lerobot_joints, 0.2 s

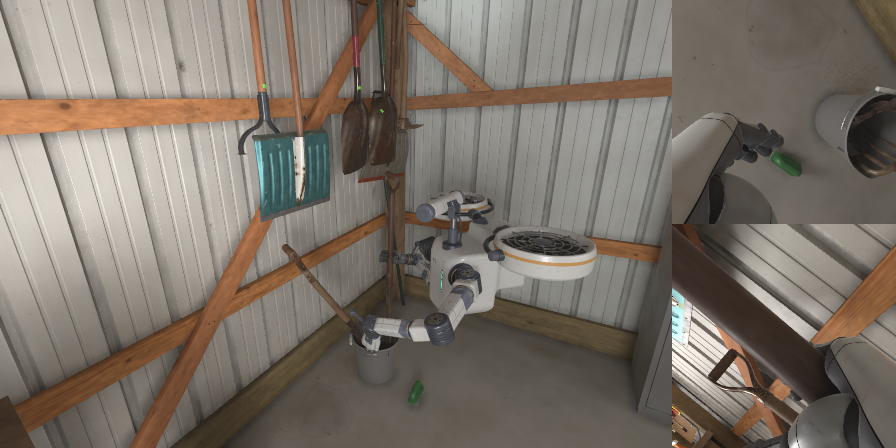R joints -16 7 90 97 123 -94 12, 193 -419 760, 64 74 18, 71 -67 20, 56, tips 25 14 128, 21 89 123, 4 81 123, -13 82 120, -28 89 109. L joints 78 46 -99 93 117 -58 70, 381 42 627, -59 -72 -36, -50 -1 86, 96, tips 15 12 123, 21 -106 124, 4 -106 125, -13 -107 122, -28 -104 102. Torso joints 303. Camera 675 1233 1533, -12 -94 -31, -99 14 -5
{"right_j1.pos": -16.0, "right_j2.pos": 6.7, "right_j3.pos": 90.4, "right_j4.pos": 97.2, "right_j5.pos": 123.3, "right_j6.pos": -93.7, "right_j7.pos": 12.2, "right_grip.pos": 58, "right_thumb_x.pos": 25.0, "right_thumb_y.pos": 13.9, "right_thumb_z.pos": 128.0, "right_index_x.pos": 20.7, "right_index_y.pos": 89.1, "right_index_z.pos": 123.4, "right_middle_x.pos": 4.4, "right_middle_y.pos": 80.5, "right_middle_z.pos": 122.6, "right_ring_x.pos": -12.8, "right_ring_y.pos": 82.1, "right_ring_z.pos": 119.7, "right_little_x.pos": -27.9, "right_little_y.pos": 89.4, "right_little_z.pos": 109.0, "left_j1.pos": 78.1, "left_j2.pos": 46.2, "left_j3.pos": -98.5, "left_j4.pos": 93.1, "left_j5.pos": 116.9, "left_j6.pos": -57.7, "left_j7.pos": 69.9, "left_grip.pos": 100, "left_thumb_x.pos": 15.0, "left_thumb_y.pos": 12.0, "left_thumb_z.pos": 123.1, "left_index_x.pos": 21.1, "left_index_y.pos": -105.7, "left_index_z.pos": 124.2, "left_middle_x.pos": 4.0, "left_middle_y.pos": -106.2, "left_middle_z.pos": 125.3, "left_ring_x.pos": -12.6, "left_ring_y.pos": -106.9, "left_ring_z.pos": 121.5, "left_little_x.pos": -28.2, "left_little_y.pos": -104.4, "left_little_z.pos": 102.2, "t1.pos": 302.6}

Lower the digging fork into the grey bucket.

{"right_j1.pos": -16.1, "right_j2.pos": 6.6, "right_j3.pos": 90.5, "right_j4.pos": 97.1, "right_j5.pos": 123.1, "right_j6.pos": -93.6, "right_j7.pos": 12.0, "right_grip.pos": 92, "right_thumb_x.pos": 17.0, "right_thumb_y.pos": 0.9, "right_thumb_z.pos": 126.0, "right_index_x.pos": 18.7, "right_index_y.pos": 116.1, "right_index_z.pos": 117.4, "right_middle_x.pos": 4.4, "right_middle_y.pos": 92.5, "right_middle_z.pos": 124.6, "right_ring_x.pos": -12.8, "right_ring_y.pos": 92.1, "right_ring_z.pos": 121.7, "right_little_x.pos": -26.9, "right_little_y.pos": 116.4, "right_little_z.pos": 93.0, "left_j1.pos": 78.1, "left_j2.pos": 46.2, "left_j3.pos": -98.5, "left_j4.pos": 93.1, "left_j5.pos": 116.9, "left_j6.pos": -57.7, "left_j7.pos": 69.9, "left_grip.pos": 100, "left_thumb_x.pos": 15.0, "left_thumb_y.pos": 12.0, "left_thumb_z.pos": 123.1, "left_index_x.pos": 21.1, "left_index_y.pos": -105.6, "left_index_z.pos": 124.2, "left_middle_x.pos": 4.0, "left_middle_y.pos": -106.2, "left_middle_z.pos": 125.3, "left_ring_x.pos": -12.6, "left_ring_y.pos": -106.9, "left_ring_z.pos": 121.5, "left_little_x.pos": -28.2, "left_little_y.pos": -104.4, "left_little_z.pos": 102.2, "t1.pos": 302.5}
